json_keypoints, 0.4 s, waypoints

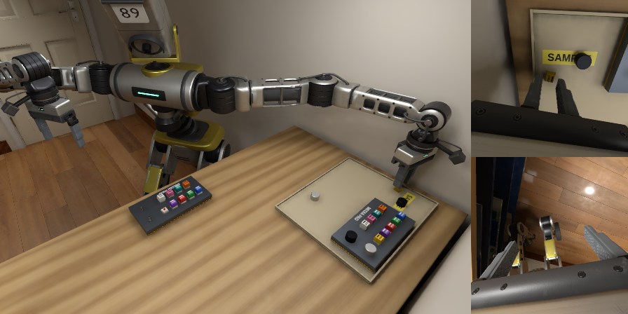R 306 -175 138, 0 0 -100, 0 -100 0, 110. L 67 773 42, 0 0 -100, 73 -69 0, 24. Base. Camera 775 509 563, -76 -26 -59, -32 95 0
{"right": {"points": [306.0, -174.9, 257.9, 305.8, -109.6, 138.0, 305.7, -239.6, 137.7]}, "left": {"points": [66.5, 773.1, 162.0, 82.5, 757.9, 42.1, 50.6, 787.9, 42.0]}, "base": [0.0, 0.0, 0.000]}

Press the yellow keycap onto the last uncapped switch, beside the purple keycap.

{"right": {"points": [306.1, -174.7, 258.1, 305.9, -109.5, 138.2, 305.9, -239.5, 137.9]}, "left": {"points": [67.2, 772.8, 144.8, 82.9, 757.3, 24.8, 51.6, 787.9, 24.7]}}
